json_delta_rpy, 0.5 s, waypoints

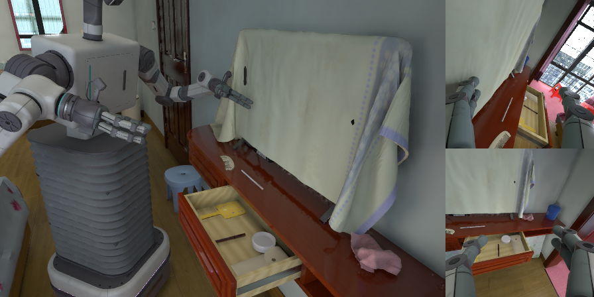R 514 -333 419, 85 42 -34, 50 -84 21, 107, tips 0 -63 146, 12 61 147, -12 61 147. L 544 237 367, 81 -56 -17, -47 -79 39, 126, tips 0 75 145, 12 -74 147, -12 -74 147. Camera 923 -860 656, -34 85 -40, 93 38 2

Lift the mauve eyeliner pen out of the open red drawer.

{"right": {"position": {"x": 46.5, "y": 52.1, "z": -102.2}, "rotation": {"roll": -7.7, "pitch": 16.5, "yaw": 0.3}, "grip": 0.59, "thumb": {"thumb_x": 0.0, "thumb_y": 12.4, "thumb_z": -0.2}, "index": {"index_x": 0.0, "index_y": -22.2, "index_z": -6.3}, "middle": {"middle_x": 0.0, "middle_y": -22.2, "middle_z": -6.3}}, "left": {"position": {"x": 0.6, "y": -0.8, "z": -0.3}, "rotation": {"roll": 0.1, "pitch": 0.0, "yaw": 0.1}}}
